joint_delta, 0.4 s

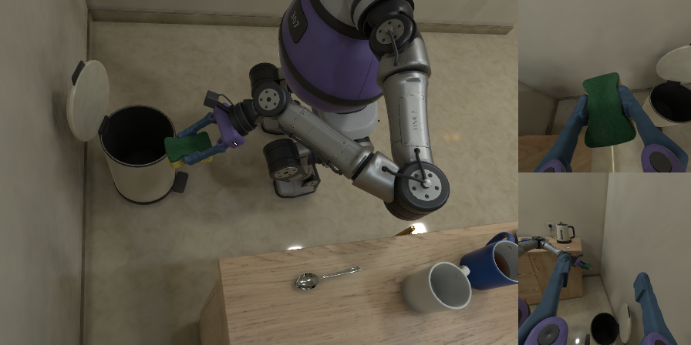R joints 61 36 -8 106 -74 74 -5, 475 -177 1130, 27 96 -7, 95 -28 -17, 100. L joints 42 80 -54 131 -153 62 71, 498 380 778, 80 12 -59, 14 -99 -1, 42. Torso joints 32. Camera 560 788 1492, -25 -41 -87, -96 17 20

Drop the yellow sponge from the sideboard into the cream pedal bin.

L506417418434472356390497
